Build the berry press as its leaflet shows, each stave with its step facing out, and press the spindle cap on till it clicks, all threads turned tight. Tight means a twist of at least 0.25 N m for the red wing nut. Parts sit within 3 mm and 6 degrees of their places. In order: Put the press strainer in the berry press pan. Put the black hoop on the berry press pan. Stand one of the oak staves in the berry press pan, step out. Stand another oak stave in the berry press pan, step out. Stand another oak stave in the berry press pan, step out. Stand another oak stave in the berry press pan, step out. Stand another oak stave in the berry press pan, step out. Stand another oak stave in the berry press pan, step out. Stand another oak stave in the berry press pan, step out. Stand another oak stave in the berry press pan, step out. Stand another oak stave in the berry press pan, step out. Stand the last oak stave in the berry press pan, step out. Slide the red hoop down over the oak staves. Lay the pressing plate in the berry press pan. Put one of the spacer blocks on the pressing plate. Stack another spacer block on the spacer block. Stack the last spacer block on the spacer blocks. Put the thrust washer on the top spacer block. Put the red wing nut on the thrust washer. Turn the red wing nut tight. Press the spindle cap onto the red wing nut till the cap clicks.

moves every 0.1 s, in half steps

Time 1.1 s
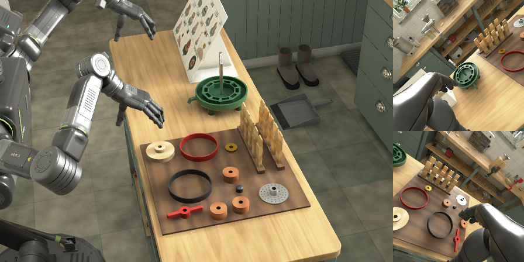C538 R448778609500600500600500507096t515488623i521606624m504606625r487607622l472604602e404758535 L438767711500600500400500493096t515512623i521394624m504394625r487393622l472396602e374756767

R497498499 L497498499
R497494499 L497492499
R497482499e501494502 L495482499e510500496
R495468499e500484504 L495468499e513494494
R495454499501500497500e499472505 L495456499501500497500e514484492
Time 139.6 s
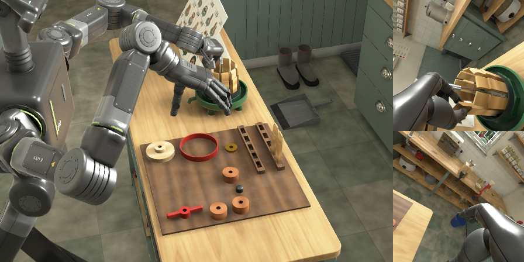C538 R492717538507600494600493505096t515488623i521606624m504606625r487607622l472604602e435715481 L500800716485591539419511443000t516464624i517447626m506455562r490457556l478458551e419750723

hold
hold
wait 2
L498496497
hold
hold
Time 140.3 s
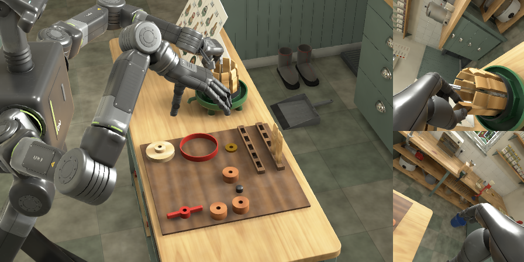C538 R493717538507600494600493505096t515488623i521606624m504606625r487607622l472604602e435715481 L500800716485591539419511443000t516464624i517447626m506455562r490457556l478458551e419750723

hold
Lt504489496
L492498495500504500500
L489500493500506500500
L488502491500506500500
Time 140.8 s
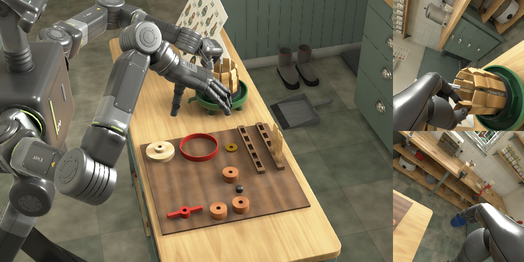C538 R493717538507600494600493505096t515488623i521606624m504606625r487607622l472604602e435715481 L499801715485591539417510445000t517465624i517447626m506455562r490457556l478458551e418750723

L492504495
L496506498
L497510499
L499510498
L499496498
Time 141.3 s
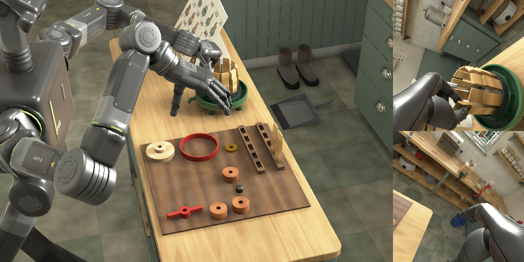C538 R492717538507600494600493505096t515488623i521606624m504606625r487607622l472604602e435715481 L499803715486591539417511446000t518464624i517447626m506455562r490457556l478458551e417750723

L497492499t500489497
hold
hold
hold
hold
L500490500
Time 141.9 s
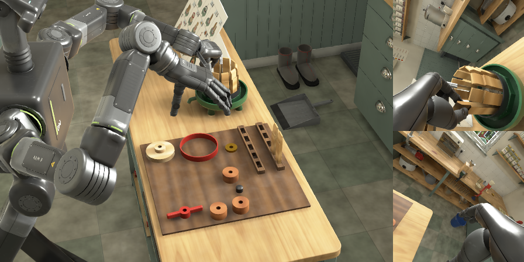C538 R493717538507600494600493505096t515488623i521606624m504606625r487607622l472604602e435715481 L498802715486591539417510446000t518465624i517447626m506455562r490457556l478458551e417750724

L503484501
L507484503
L507488503
L504490502t499489496
hold
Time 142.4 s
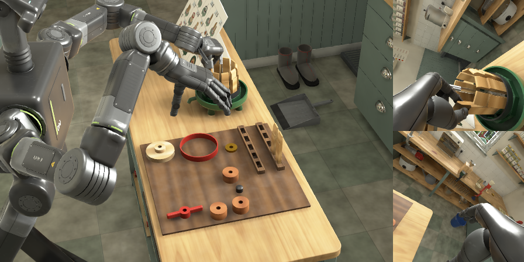C538 R493717538507600494600493505096t515488623i521606624m504606625r487607622l472604602e435715481 L500800716486591539417510446000t518465624i517447626m506455562r490457556l478458551e418750723

hold
hold
L496500498500502500500
L493504497500506500500
L490506495499510503500
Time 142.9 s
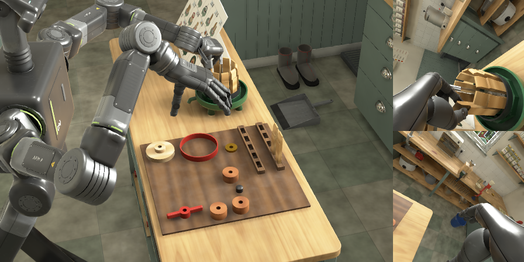C538 R493717538507600494600493505096t515488623i521606624m504606625r487607622l472604602e435715481 L500800715486591539416510447000t517464624i517447626m506455562r490457556l478458551e417750724

L490506495499512503500
L491506494499512503500
L492508495
L496508498
L497508499
